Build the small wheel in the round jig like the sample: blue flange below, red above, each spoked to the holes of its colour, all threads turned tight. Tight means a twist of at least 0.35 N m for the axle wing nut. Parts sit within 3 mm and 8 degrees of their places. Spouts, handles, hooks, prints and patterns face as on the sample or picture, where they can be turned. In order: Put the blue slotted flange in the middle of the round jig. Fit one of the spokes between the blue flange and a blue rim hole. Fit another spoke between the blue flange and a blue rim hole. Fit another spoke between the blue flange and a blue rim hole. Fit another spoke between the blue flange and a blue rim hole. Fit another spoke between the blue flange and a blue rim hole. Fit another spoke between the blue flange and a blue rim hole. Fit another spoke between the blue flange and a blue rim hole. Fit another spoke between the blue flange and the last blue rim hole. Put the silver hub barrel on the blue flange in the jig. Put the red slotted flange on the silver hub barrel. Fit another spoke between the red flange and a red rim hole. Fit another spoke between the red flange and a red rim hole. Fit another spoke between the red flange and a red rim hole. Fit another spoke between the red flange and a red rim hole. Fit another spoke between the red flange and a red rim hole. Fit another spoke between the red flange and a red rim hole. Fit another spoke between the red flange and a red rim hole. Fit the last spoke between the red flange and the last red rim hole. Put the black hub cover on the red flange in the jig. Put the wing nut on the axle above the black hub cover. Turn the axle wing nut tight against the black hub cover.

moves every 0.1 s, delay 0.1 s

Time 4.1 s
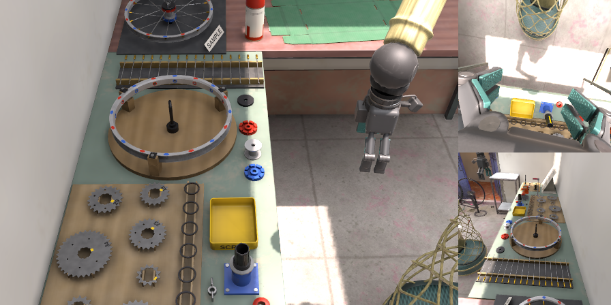C546 R580702444500600501489501401112e637573524

hold
B503500500
B511500499
B521500498
B531500496
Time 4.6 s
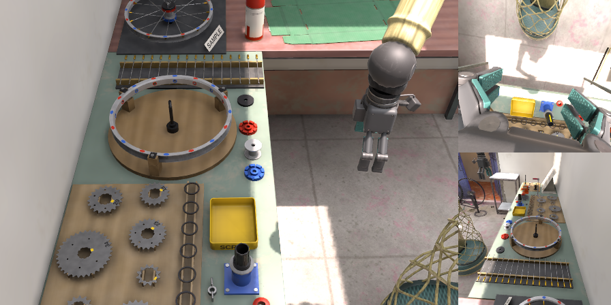C546 R576701445499600501489501401112e633573524

B540500495
B548500495
B554500494
B560500493
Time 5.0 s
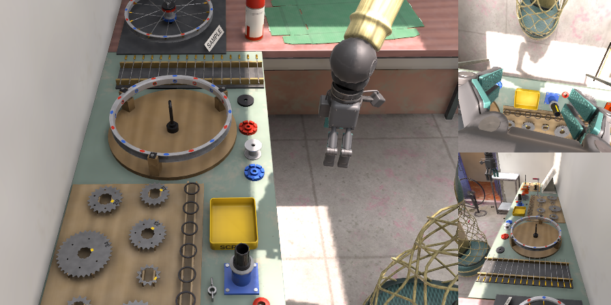C546 R555701449499600501487501401112e613573528

B562500493
B563499493
B562499493
B559500495
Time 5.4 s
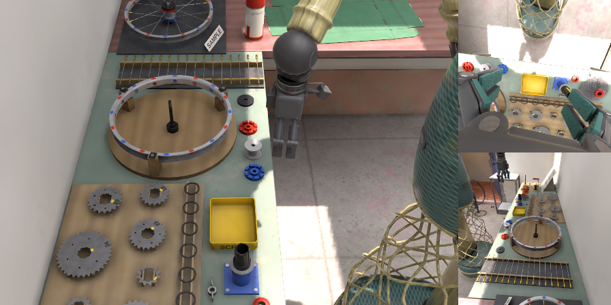C546 R528702456500600501485501401112e588573533

B554500496
B548500495
B541500495
B531500496
